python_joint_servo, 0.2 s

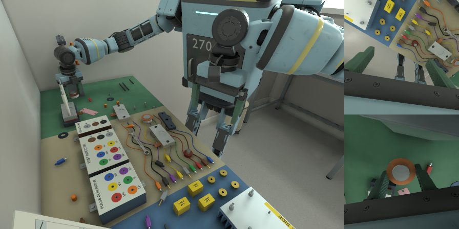R joints 42 55 -26 69 53 -87 82, 450 -588 62, 1 -11 -99, -100 -8 0, 55. L joints 95 44 -78 117 -90 99 -107, 393 179 268, 0 0 -100, 0 -100 0, 110. Torso joints 506. Base. Camera 791 340 529, -66 -50 -56, -63 78 4
right.servo_j([0.736, 0.967, -0.456, 1.199, 0.926, -1.526, 1.433])
right.gripper.move(0.055)
left.servo_j([1.655, 0.764, -1.363, 2.043, -1.572, 1.727, -1.869])
left.gripper.move(0.110)
torso.move(0.506)
base.move(0.000, 0.000, 0.000)

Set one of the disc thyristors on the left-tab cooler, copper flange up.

right.servo_j([0.661, 1.033, -0.428, 1.441, 0.983, -1.628, 1.685])
right.gripper.move(0.045)
left.servo_j([1.654, 0.764, -1.363, 2.043, -1.572, 1.726, -1.870])
